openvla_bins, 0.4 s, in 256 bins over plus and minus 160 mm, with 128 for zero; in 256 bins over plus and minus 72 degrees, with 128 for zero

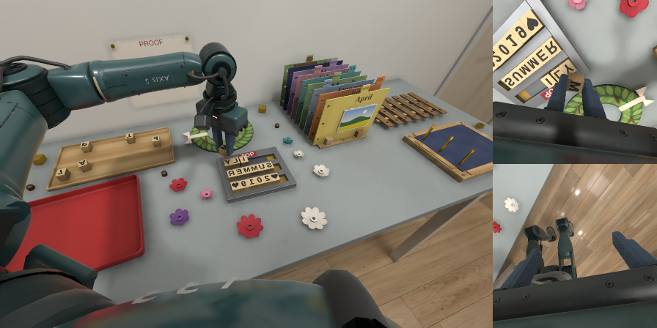R 355 6 138, 0 70 71, 93 26 -25, 110. L -56 -42 560, 0 70 72, -84 -39 37, 23. Base. Head 21 46. Camera 1237, 0 -70 -71

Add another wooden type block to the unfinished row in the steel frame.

128 128 128 128 128 128 255 181 128 133 127 170 172 39 128 128 128 128 128
